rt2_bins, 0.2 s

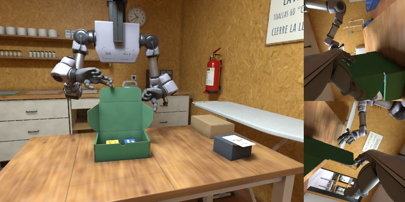R 502 -93 300, 83 49 -27, -46 87 15, 75, tips 15 2 124, 25 92 126, 5 92 125, -11 40 66, -27 38 59. L 443 116 183, 81 -37 -45, 33 93 -18, 85, tips 15 3 124, 25 -96 125, 5 -97 125, -11 -40 66, -27 -37 59. Base. Camera 1350 -54 380, -96 22 -17, 22 98 2

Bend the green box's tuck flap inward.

0 129 128 127 128 128 128 57 128 128 128 128 128 128 128 128 128 128 128 128 128 128 128 128 128 128 128 128 128 30 128 128 128 128 128 128 128 128 128 128 128 128 128 128 128 128 128 128
